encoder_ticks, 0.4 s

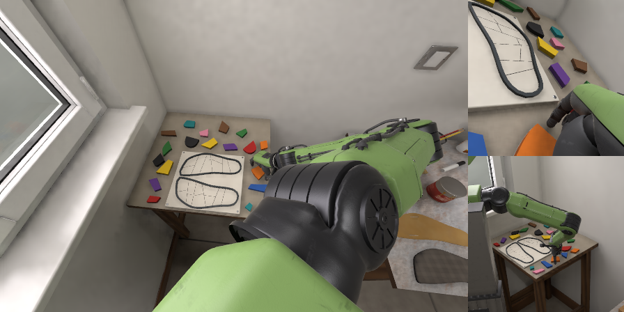R joints -51 66 107 -24 74, 283 -433 19, 0 0 -100, 98 -18 0, 51, tips 15 2 124, 15 92 125, 6 44 74, -10 40 66. Torso joints 783. Base. Head -49 56. Camera 97 -54 727, 37 -43 -82, -75 -66 0
1472,2801,3270,1772,2892,51,15,2,124,15,92,125,6,44,74,-10,40,66,783,0,0,2048,1493,2679

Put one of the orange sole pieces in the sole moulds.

1473,2798,3269,1773,2890,38,15,10,124,15,81,125,6,44,74,-10,40,66,783,0,0,2048,1494,2679
